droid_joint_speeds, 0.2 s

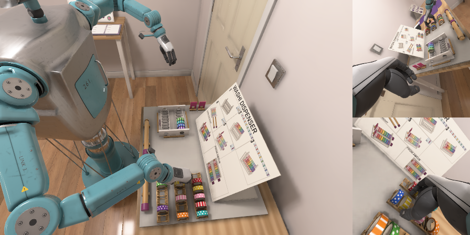R joints 40 57 -56 102 36 -51 42, 503 -304 54, 0 0 -100, 99 11 0, 32, tips 15 15 124, 15 78 125, 7 44 74. L joints 67 84 -70 125 81 -42 -9, 430 293 215, 17 2 -99, -66 75 -9, 16, tips 16 -31 124, 24 -62 125, 6 -62 125. Torso joints 347. Base. Camera 470 -543 760, 1 63 -78, 100 2 4

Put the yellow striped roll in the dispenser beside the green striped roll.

[-0.07, -0.08, -0.02, -0.14, -0.09, 0.11, 0.00, 0.70, 0.000, 0.017, 0.000, 0.000, -0.016, 0.000, 0.000, 0.000, 0.000, 0.00, 0.00, 0.00, 0.00, 0.00, 0.00, 0.00, 0.83, 0.000, 0.000, 0.000, 0.000, 0.000, 0.000, 0.000, 0.000, 0.000, 0.000, 0.000, 0.000, 0.00]
